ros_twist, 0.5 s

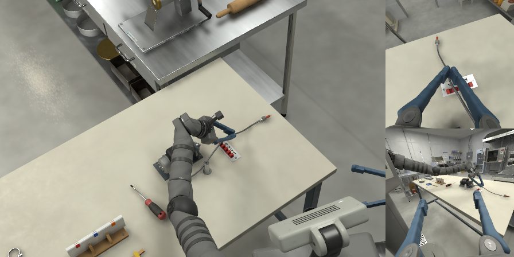R 366 -246 207, 25 97 -7, 97 -24 7, 124. L 756 101 68, 23 -70 -68, -96 -7 -26, 0. Camera -467 284 1726, 61 -2 -79, -13 -99 -8

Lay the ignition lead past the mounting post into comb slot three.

right_twist: {linear: {x: 0.000, y: 0.000, z: 0.000}, angular: {x: 0.00, y: 0.00, z: 0.00}}
right_gripper: {position: 0.124}
left_twist: {linear: {x: 0.000, y: -0.005, z: -0.013}, angular: {x: 0.00, y: 0.00, z: 0.00}}
left_gripper: {position: 0.000}
